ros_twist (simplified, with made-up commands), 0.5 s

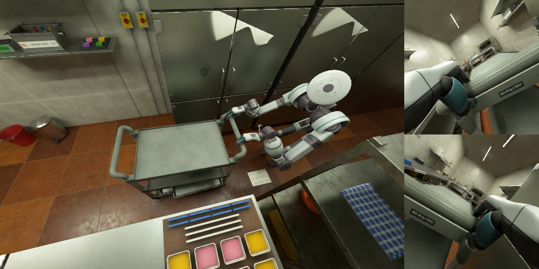R 845 -141 964, 51 -1 -86, 86 -2 51, 5, tips 21 41 150, 33 69 153, 7 62 152. L 852 147 964, 52 1 -86, -85 -2 -52, 7, tips 22 -40 150, 31 -68 153, 6 -66 151. Base. Camera 1305 653 1941, -14 -55 -82, -98 21 3

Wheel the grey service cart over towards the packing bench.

right_twist: {linear: {x: 0.000, y: 0.000, z: 0.000}, angular: {x: 0.00, y: 0.00, z: 0.00}}
right_gripper: {position: 0.000}
right_thumb: {thumb_x: 0.000, thumb_y: 0.000, thumb_z: 0.000}
right_index: {index_x: 0.000, index_y: 0.000, index_z: 0.000}
right_middle: {middle_x: 0.000, middle_y: -0.003, middle_z: -0.001}
left_twist: {linear: {x: 0.000, y: 0.000, z: 0.000}, angular: {x: 0.00, y: 0.00, z: 0.00}}
left_gripper: {position: 0.000}
left_thumb: {thumb_x: 0.000, thumb_y: 0.000, thumb_z: 0.000}
left_index: {index_x: -0.001, index_y: -0.002, index_z: 0.001}
left_middle: {middle_x: 0.000, middle_y: 0.000, middle_z: 0.000}
cmd_vel: {linear: {x: 0.312, y: 0.002}, angular: {z: -0.002}}
